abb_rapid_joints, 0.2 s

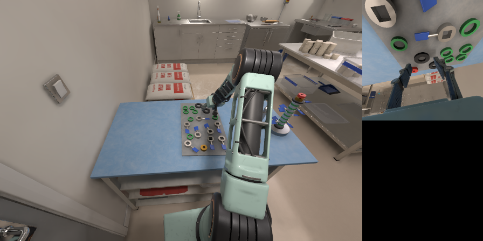R joints 22 48 4 91 43 12 -60, 708 -180 65, 57 0 -82, 0 100 0, 68. Torso joints 341. Base. Camera 0 123 680, 70 -10 -71, -15 -99 0
MoveAbsJ [22.2,47.8,4.5,90.6,43.1,11.5,-60.3], vmax, fine, tool0;
g_MoveTo 68.5;
Set_torso [341.4];
Set_base [0.0,0.0,0.0];

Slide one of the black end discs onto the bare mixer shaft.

MoveAbsJ [21.0,51.0,3.6,86.9,42.8,11.9,-59.4], vmax, fine, tool0;
Set_base [-0.1,-0.1,0.0];
